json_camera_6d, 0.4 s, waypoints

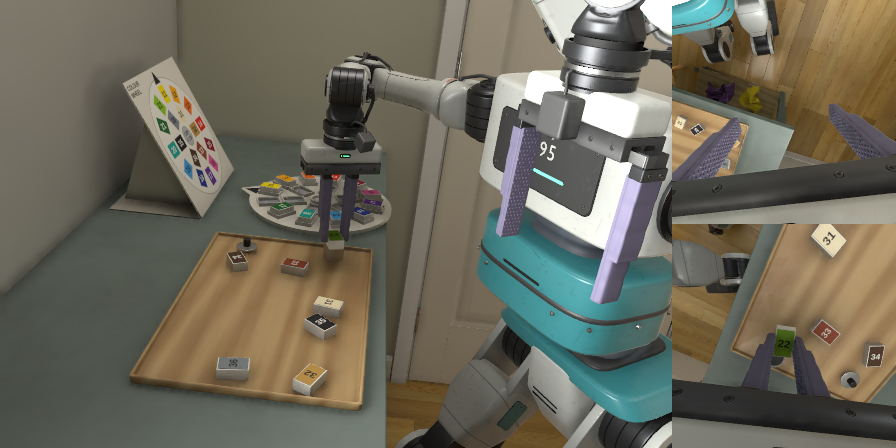R -3 16 1119, -8 91 41, -97 3 -26, 26. L 214 29 622, -8 91 42, 40 41 -82, 128. Base. Camera 551, 8 -91 -41
{"right": {"position": [-0.003, 0.016, 1.119], "rotation": [0.243, 0.417, -0.876, -0.966, 0.026, -0.255], "gripper": 0.026}, "left": {"position": [0.214, 0.029, 0.622], "rotation": [0.911, -0.099, 0.401, 0.404, 0.413, -0.816], "gripper": 0.128}, "base": [0.000, 0.000, 0.000]}

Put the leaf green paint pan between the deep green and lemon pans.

{"right": {"position": [-0.049, -0.030, 1.194], "rotation": [-0.274, 0.382, -0.883, -0.958, -0.190, 0.216], "gripper": 0.022}, "left": {"position": [0.213, 0.029, 0.622], "rotation": [0.911, -0.097, 0.402, 0.404, 0.411, -0.817], "gripper": 0.128}, "base": [0.000, 0.000, 0.000]}
